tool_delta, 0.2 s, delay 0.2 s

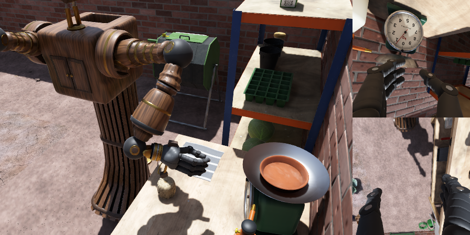R -670 423 625, 0 100 0, 91 0 -41, 126, tips 0 -75 145, 23 74 147, 0 74 147, -23 74 147. L 66 655 657, 96 29 0, -4 12 99, 31, tips 0 27 145, 23 -21 147, 0 -21 147, -23 -21 147. Camera 1786, -2 58 81, 100 4 0

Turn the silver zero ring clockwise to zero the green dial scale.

R500499500500500500500 L531478561520486517490t500496500i500500500m500500500r500500500
